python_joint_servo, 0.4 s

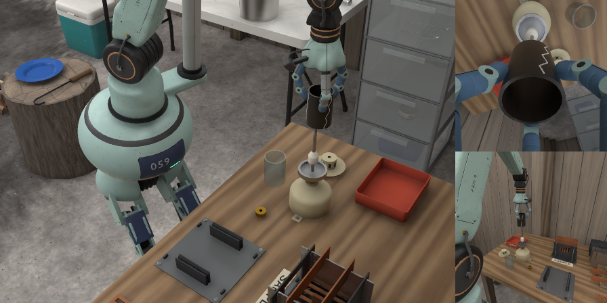R joints -30 12 93 -4 67 -113, 408 234 332, 0 1 -100, -81 58 0, 52, tips 0 -33 146, 30 17 146, -30 17 146. Torso joints 250. Base. Camera 1109 -491 989, -65 43 -63, 58 81 -4
arm.servo_j([-0.529, 0.212, 1.616, -0.078, 1.173, -1.965])
arm.gripper.move(0.052)
arm.move_thumb(0.000, -0.033, 0.146)
arm.move_index(0.030, 0.017, 0.146)
arm.move_middle(-0.030, 0.017, 0.146)
torso.move(0.250)
base.move(0.000, 0.000, 0.000)

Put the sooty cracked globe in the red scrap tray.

arm.servo_j([-0.620, 0.415, 1.278, -0.087, 1.318, -1.884])
arm.gripper.move(0.037)
arm.move_thumb(0.000, -0.023, 0.143)
arm.move_index(0.016, 0.009, 0.142)
arm.move_middle(-0.016, 0.009, 0.142)
